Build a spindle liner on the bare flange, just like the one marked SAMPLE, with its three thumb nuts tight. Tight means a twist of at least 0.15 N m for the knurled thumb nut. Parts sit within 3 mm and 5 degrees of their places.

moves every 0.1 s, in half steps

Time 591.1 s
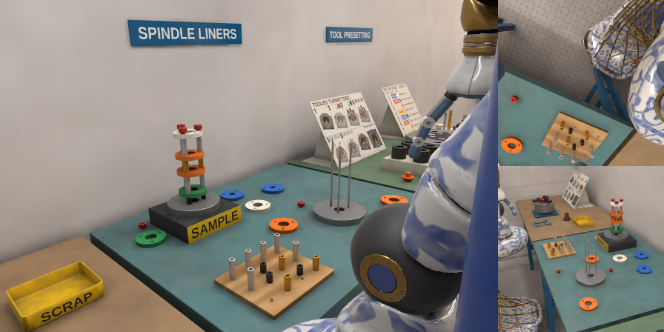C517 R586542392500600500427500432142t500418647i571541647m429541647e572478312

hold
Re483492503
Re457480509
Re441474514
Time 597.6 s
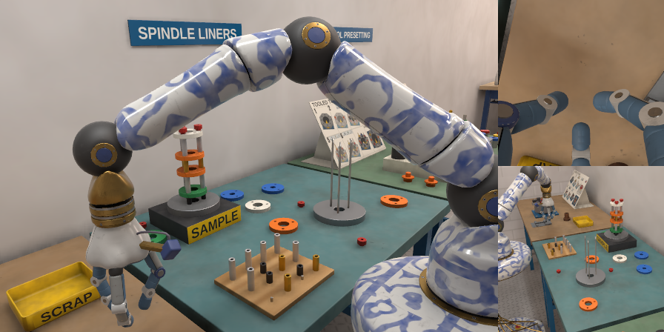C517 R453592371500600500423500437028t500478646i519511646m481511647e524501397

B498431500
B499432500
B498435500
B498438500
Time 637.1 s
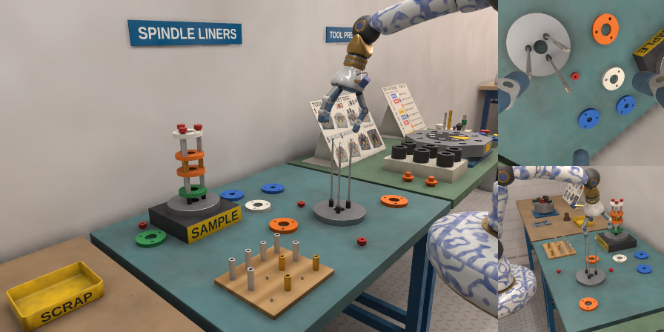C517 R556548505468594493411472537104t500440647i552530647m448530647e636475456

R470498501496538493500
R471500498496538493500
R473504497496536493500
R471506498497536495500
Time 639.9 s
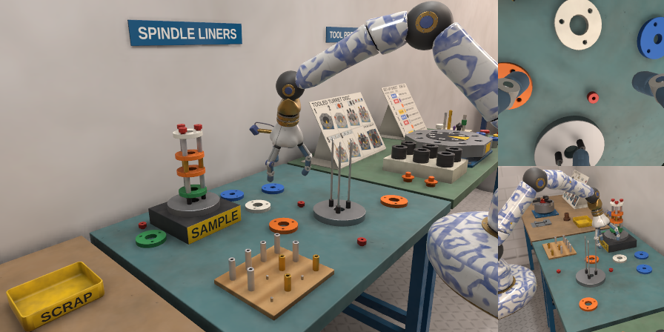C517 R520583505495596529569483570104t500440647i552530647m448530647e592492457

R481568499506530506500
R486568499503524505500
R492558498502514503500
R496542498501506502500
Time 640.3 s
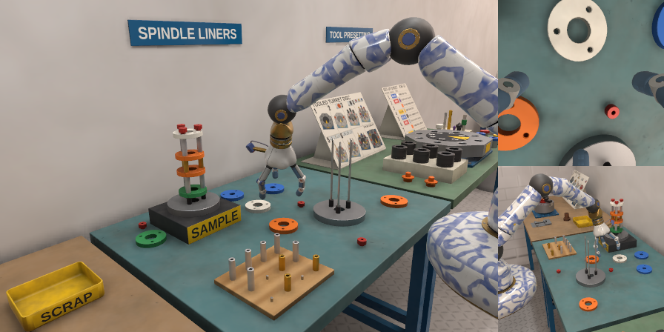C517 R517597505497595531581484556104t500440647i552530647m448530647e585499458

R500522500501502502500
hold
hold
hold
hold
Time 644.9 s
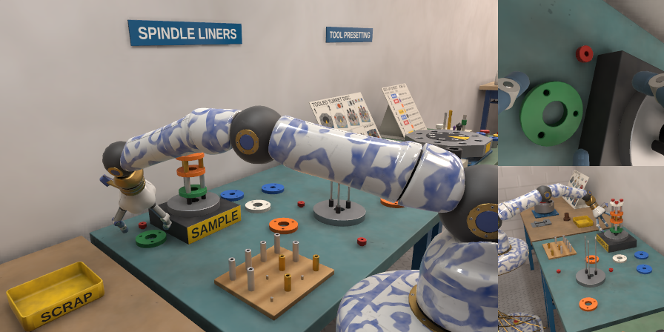C517 R427602472494580560582470548104t500440647i552530647m448530647e502534400

R498506501503500501500
hold
hold
R507502508
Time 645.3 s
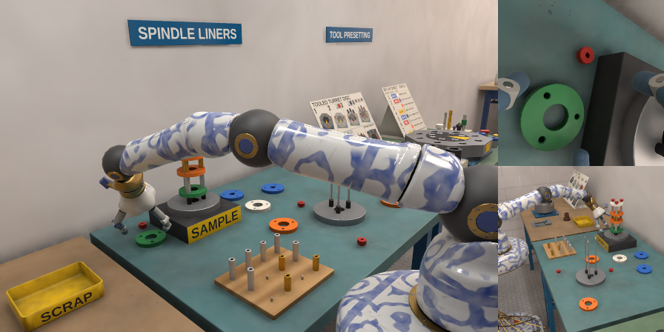C517 R426602472494579561582469548104t500440647i552530647m448530647e502535400

R515504514
R513510514
R505516504
R500520500
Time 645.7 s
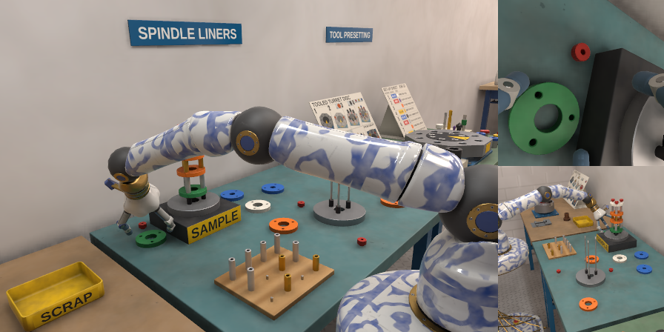C517 R428605474494579561582469548104t500440647i552530647m448530647e502534401

R500522500
R500522500
R500520500
hold
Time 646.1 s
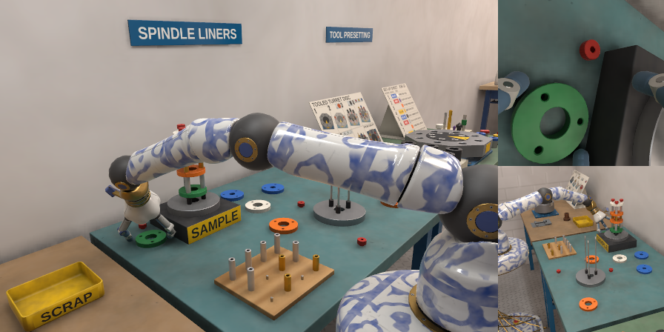C517 R428609474494579561582469548104t500440647i552530647m448530647e502537401

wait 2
R501504502
R501506502
hold
Rt500499499
Rm499500500
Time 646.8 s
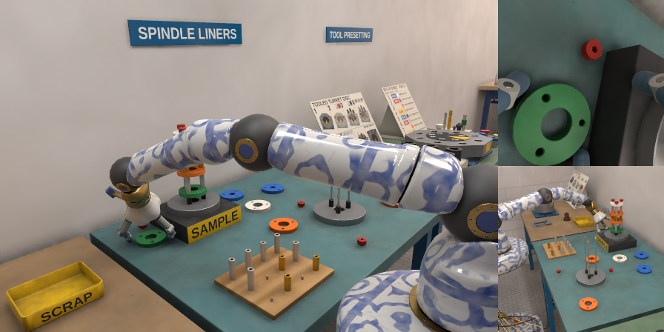C517 R428609474494579561582470548104t500440647i552530647m448530647e502537401

hold
Rt500504500i499499499m502498500
Rt500506500i494497499m504497500
Ri496498500
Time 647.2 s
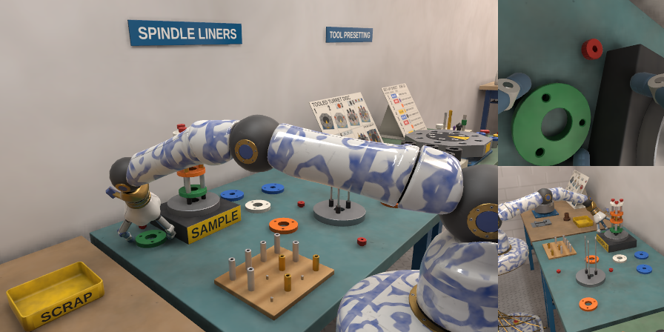C517 R428610474494579561582469548098t500443646i549528646m450529646e502537401

Ri495498500m504497500
Ri496498500m504497500
R502502499t500502501m504497500
Rt500502501
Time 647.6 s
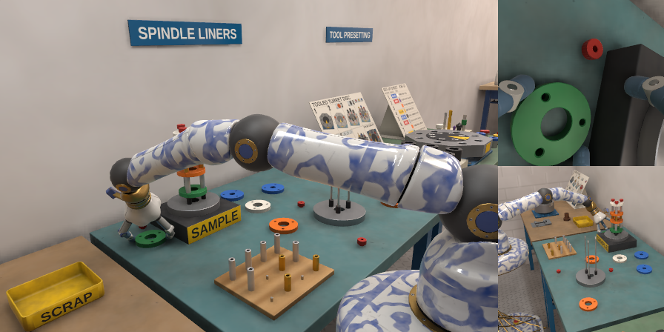C517 R428610474494579561583470548091t500445646i545526646m454527646e502537401

Rt500500501i498499500
Rt500503500i494496500m506496500
Rt500507499i490494499m511493499
Rt500509499i489493499m512492499
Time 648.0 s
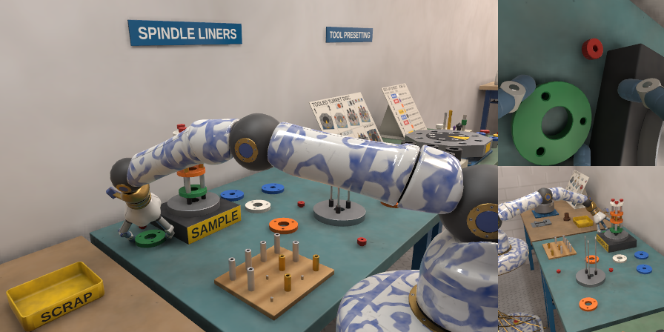C517 R428610474494579561583470548083t500446646i538522646m457527646e502537401

Rt500512499i489494498m512491498
Rt500510500i495497500m508491499
Rt500507500i501500501m504491500
Rt500505500i505503501m502491500
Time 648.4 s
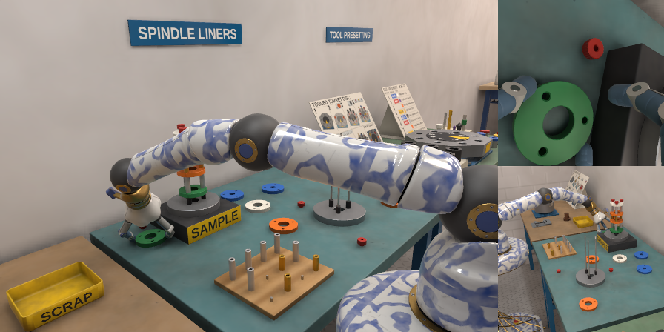C517 R428610474494579561583470548078t500447646i532518646m458528647e502537401

R502500499t500504500i506503501m501493500
R514500487t500503500i505503500m502494500
R531500473m503495500e510438485
R543500459i503502500m503496500
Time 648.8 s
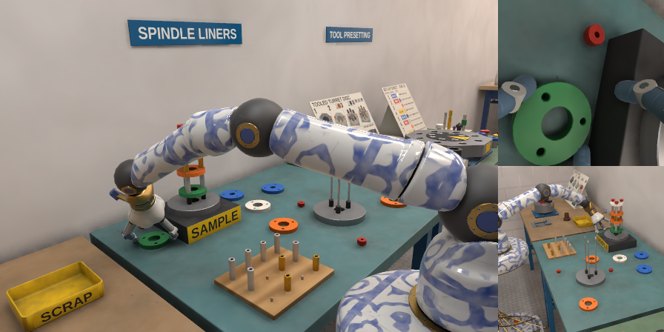C517 R432610470494579561583470548084t500447646i538522646m455527647e503530399

R549500453t500503500
R552500451
R557498451t500502500
R555498452
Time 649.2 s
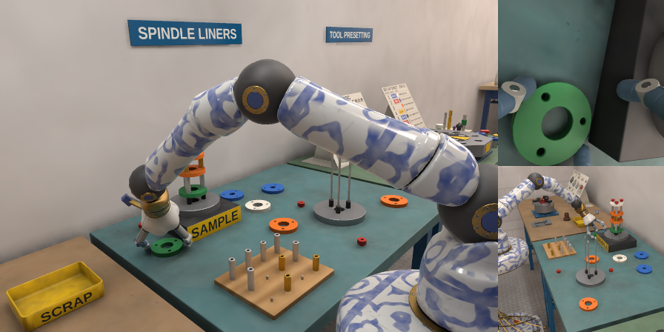C517 R443610460493579561582470548085t500446646i539523646m456527647e505515391

R552498451
R551498452t500503500
R549498453t500505500i498499500m505495499e508468442
R541498462e501478439
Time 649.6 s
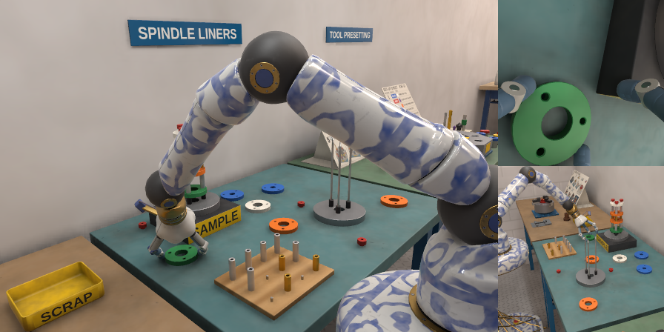C517 R454610450493579561582470548084t500446646i539522646m456527647e508506381

R529498471e500488452
R517498485t500504500m503495500
Ri501501500
Rt500503500m503496500
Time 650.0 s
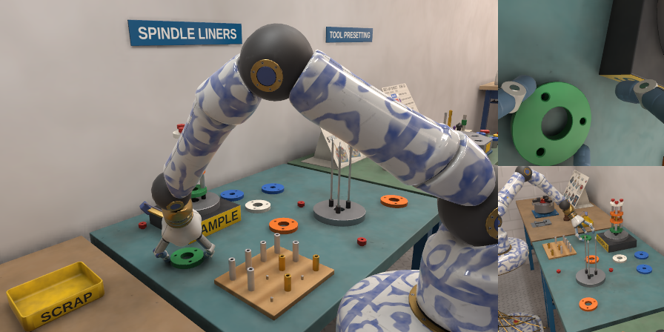C517 R457610448494579561582469548084t500446646i538522646m455527647e508504374

Ri502501500m503496500
Rt500502500m502497500
R500500500t500501500i500499500m501499500
Rt500499500i499500500m499500500
Rt500499500i500501500m499501500
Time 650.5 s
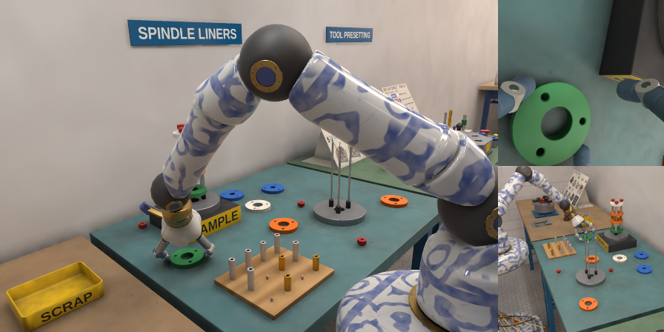C517 R457610448494579561582469548086t500445646i539522646m455527647e508504374

Rt500498500i501501500m498501500
Rt500497500i503501500m498501500
Rt500494500i507504500m495502500
Rt500494500i513507500m494503500
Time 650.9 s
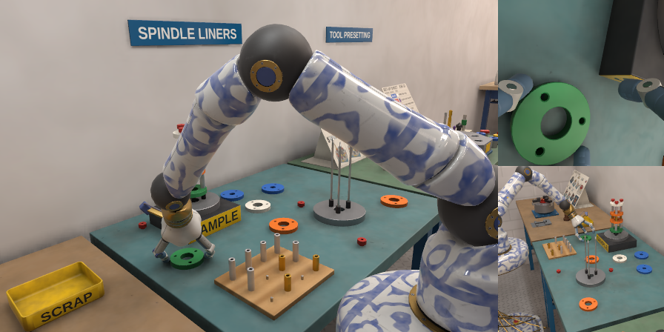C517 R457610448494579561582469548091t500443646i541524646m452528647e508504374

Rt500494500m495502500
Rt500495500
Rt500495500
hold
Rt500495500
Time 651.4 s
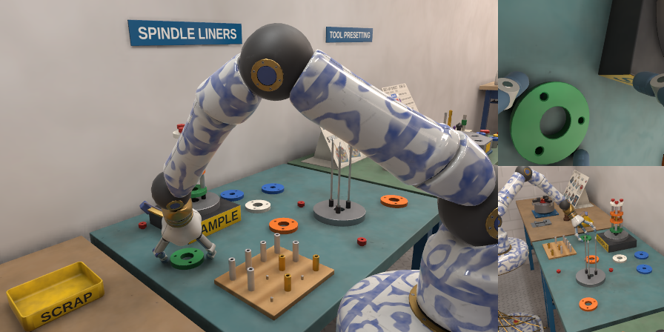C517 R457609448494579561582470548105t500439647i552530646m448530647e508504374

hold
Rt500495499
Rt500495499
hold
R500500500t500502500i497498500m502499500
R499490498t500509500i492495500m507496500
R499478498t500513500i489494500m510494500e506490490
R499474498495498499500t500511500i489494500m510494500e514484504
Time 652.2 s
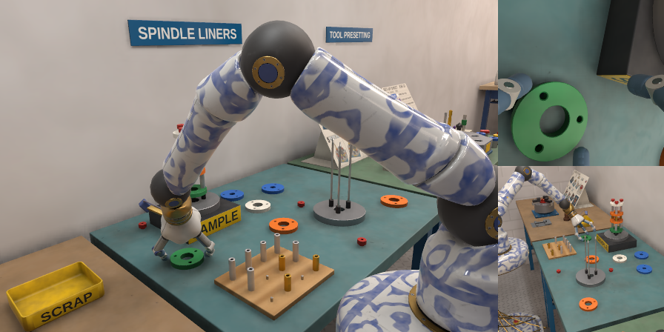C517 R457608447494579561582469548092t500445646i546526646m453527647e509503374

R498476497488494495500t500507500i495497500m504497500
R499482494479492492500t500504500i496498500m504497500
R496486489471490489500t500504500m503498500
R495492487466488490500t500501500i497498500
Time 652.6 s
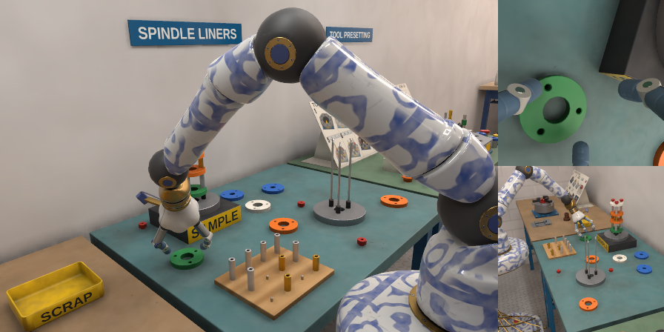C517 R456604445495587550578472556078t500453646i540523646m459523647e514499382

R493494488464486491500t500507500i490494499m510495499
R493496488463486492500t500502500i498499500m503499500
R495498487463486492500t500501500i502501500m499500500
R495502487464486493500i505503501m496502500
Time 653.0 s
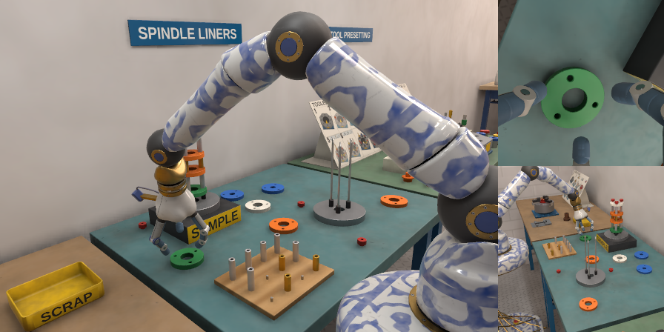C517 R455603442498596527570482569069t500456646i536520646m464521647e518499395

R495506487465486495500
R494508490468486498500m499501500
R496512493473488497500
R499520494480494498500
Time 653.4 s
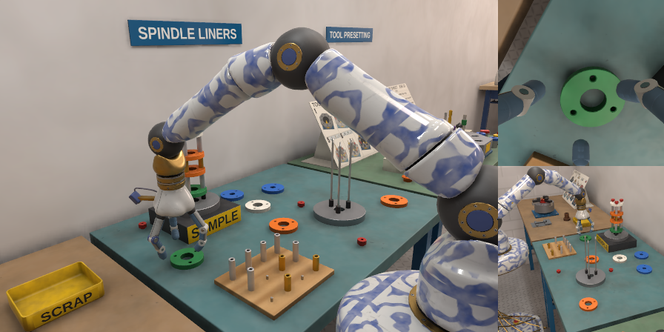C517 R454605439500600505563496578074t500455646i539522647m461522646e520505405

R500524496488498500500
R499516498496498500500
R500506500
hold
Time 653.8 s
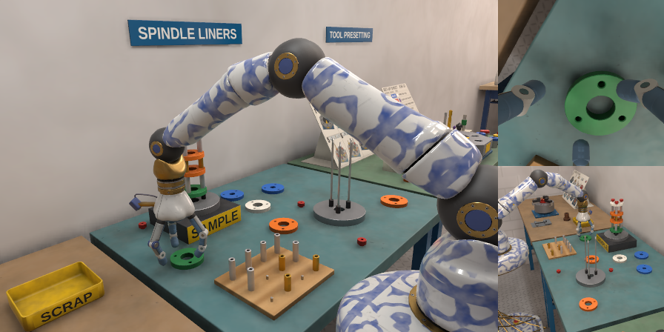C517 R454608438500600500561500579074t500455646i539522647m461522646e519508407

hold
Rt500509500i508505500m491505500
Rt500508500
Rt500508500i509505500m491505500
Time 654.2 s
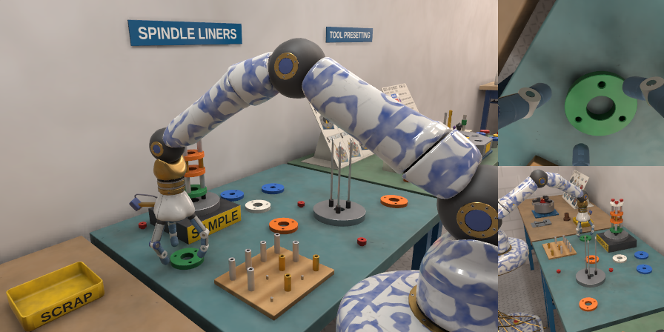C517 R454608438500600500561500579079t500462647i545526647m454526647e519508407

Rt500508501i509505500m492505500
Rt500508500i507504500m494504500
Rt500507500m495503500
hold
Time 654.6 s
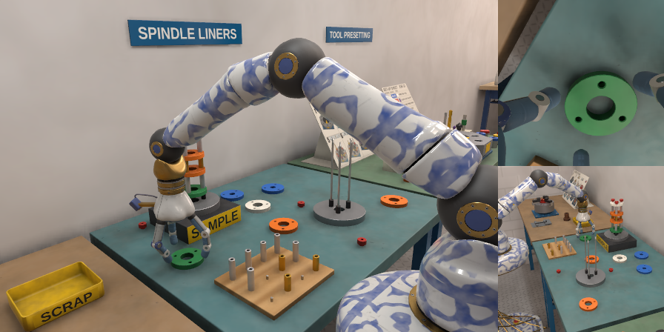C517 R454608438500600500561500579085t500471647i552530647m448531647e519508407

hold
hold
R501506502500498500500
R500512504500496500500
R500516504500496500500
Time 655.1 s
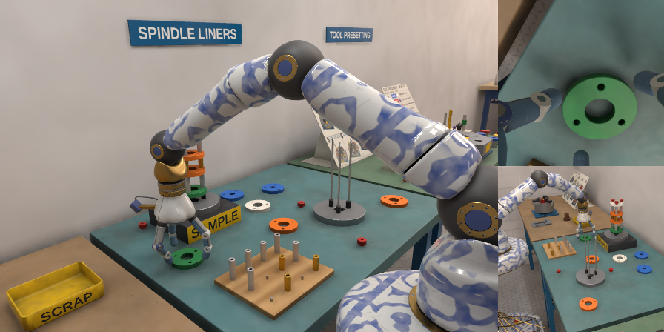C517 R454610439500600500560500580085t500472647i553530647m447531647e519508408

R499518503
R500518500
R500518500
R502512499
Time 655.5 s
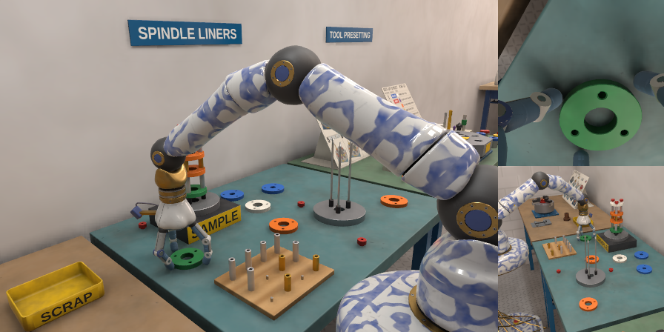C517 R454614439500600500560500580085t500472647i553530647m447531647e518510408

hold
hold
hold
Rt500504500i494496501m506496501
hold
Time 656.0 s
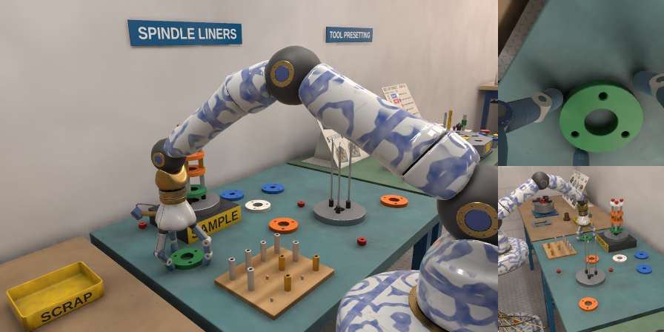C517 R454614439500600500560500580081t500473647i551529647m449530647e518511408

Rt500503500i494496501
R500500500i494497500m506496500
Ri494497500m505497500
Ri494497500m505497500
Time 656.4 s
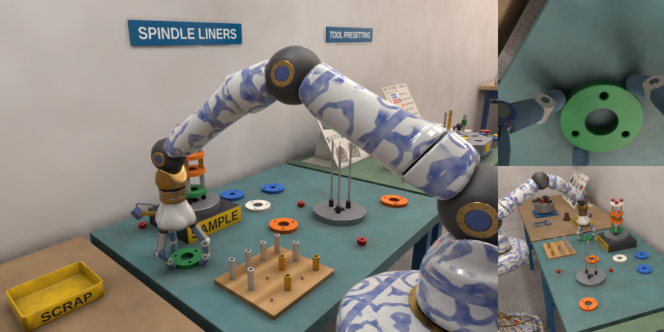C517 R454614439500600500560500580072t500475647i547527648m454526648e518510408

Rm506497500
Rm507498500
Rt500501499
Rm507499500
Rt500502499m508499500
hold
R500498500
R504490502500498500500
R510478506500496500500
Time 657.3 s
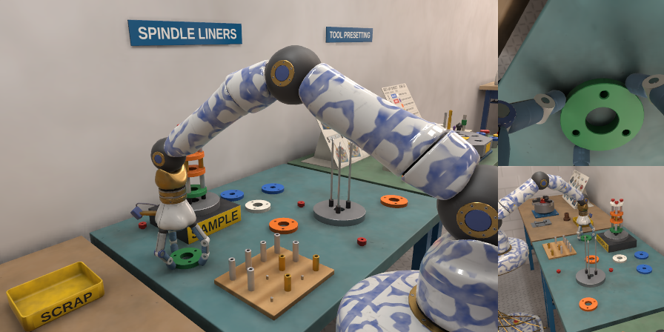C517 R454613439500600500559500581071t500475646i547526648m456526648e518510408

R528464516500490500500
R547454526500482500500
R567446535498476501500
R579444540497472499500e567450519
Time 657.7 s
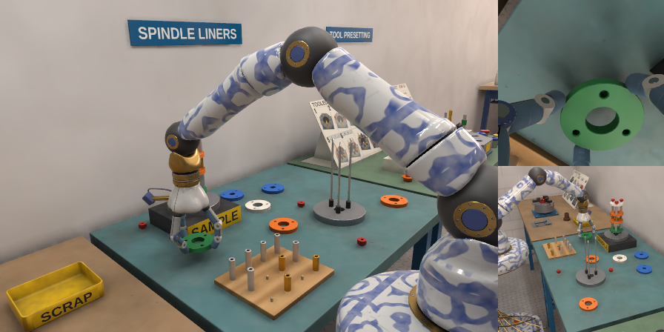C517 R463604444499600500550500587071t500475646i548526648m456526648e526502410

R586444545499470498500e571452519
R587444546499468498500
R589444545499470498500
R589444545500470500500
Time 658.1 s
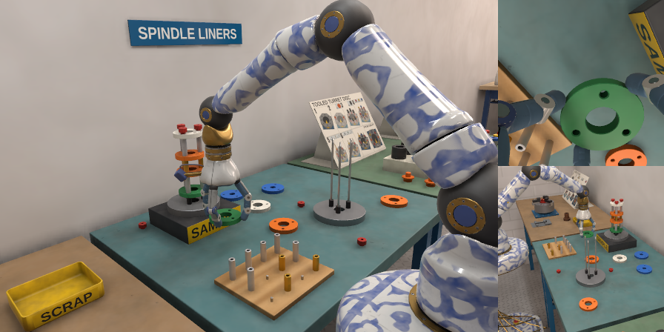C517 R481593453500600500529500596071t500475646i548526648m456526648e541492412

R587446546500470500500
R587446546499468498500
R587446546499468498500
R587446546499470498500
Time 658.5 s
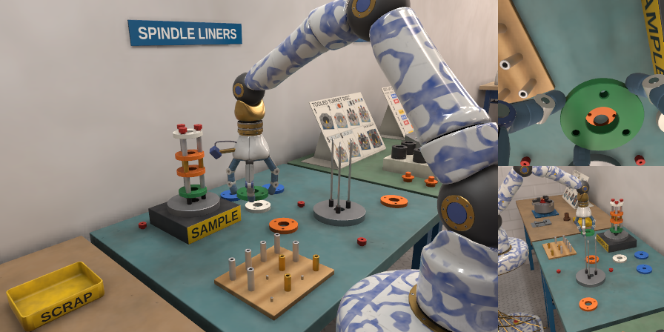C517 R500581463499600500507500600071t500475646i548526648m456526648e554486411

R589446545499470498500
R589446545499470498500
R589446545500468500500
R587446546500468500500
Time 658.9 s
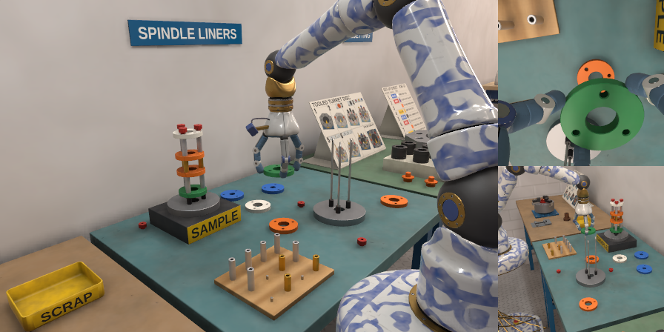C517 R518570473499600500484500599071t500475646i548526648m456526648e564482410

R587446546501470497500
R587446546501470497500e540500505
R586446545500470500500
R587448546500470500500
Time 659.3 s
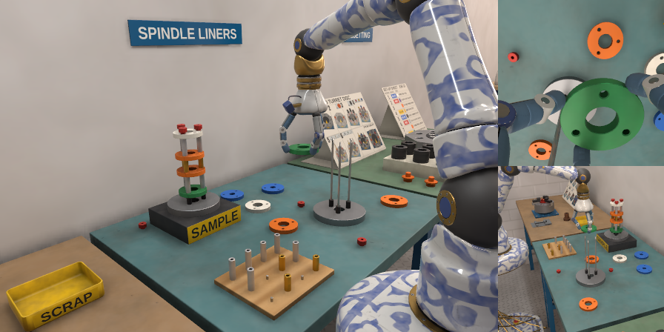C517 R537559482499600500463500593071t500475646i548526648m456526648e572482410

R587448546499468498500
R586450545499468498500
R581456543500472500500
R573464538500476500500
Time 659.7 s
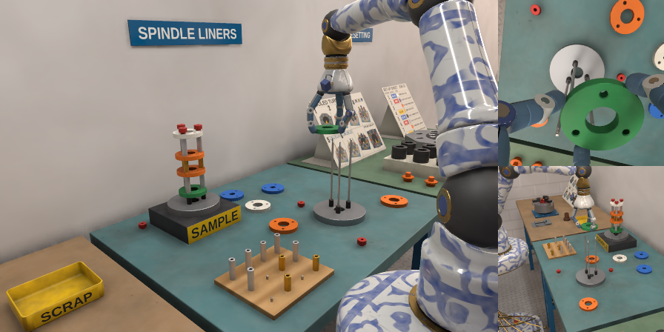C517 R555548492499600500443500582071t500475646i548526648m456526648e578484414

R558478531501480497500
R543490521501484497500
R523506512
R509514504
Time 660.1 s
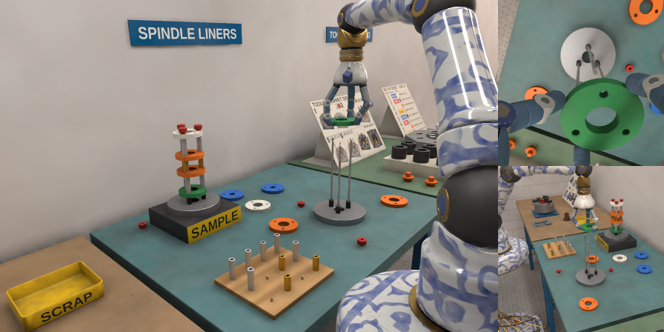C517 R564546497500600500434500575071t500475646i548526648m456526648e581487418

R500514500500500500500
hold
R500500500
hold
R500502500
